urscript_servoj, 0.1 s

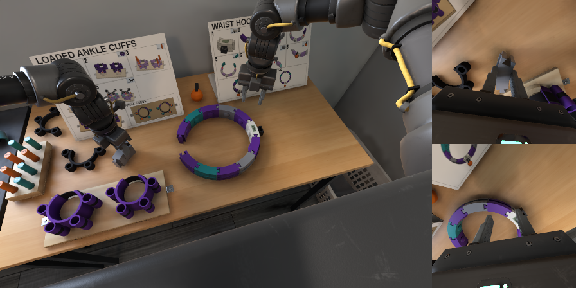R joints 98 30 -117 84 -67 9 -5, 582 -281 130, 0 0 -100, -50 -87 0, 48. L joints 89 22 -114 89 -66 -1 -69, 542 190 63, 0 0 -100, -72 -69 0, 27. Torso joints 741. Head -16 58. Camera 117 -18 662, 51 -14 -85, -27 -96 0
servoj([1.7049, 0.5205, -2.0435, 1.4732, -1.1744, 0.1530, -0.0924]) # right
rq_move(144) # right
servoj([1.5475, 0.3764, -1.9873, 1.5457, -1.1459, -0.0131, -1.2077]) # left
rq_move(192) # left
set_torso([0.741])
set_head([-0.2732, 1.0133])

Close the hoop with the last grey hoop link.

servoj([1.7047, 0.5218, -2.0436, 1.4737, -1.1737, 0.1528, -0.0931]) # right
servoj([1.6157, 0.3713, -1.9396, 1.6037, -1.2191, 0.0296, -1.1057]) # left
rq_move(252) # left
set_head([-0.2741, 1.0121])
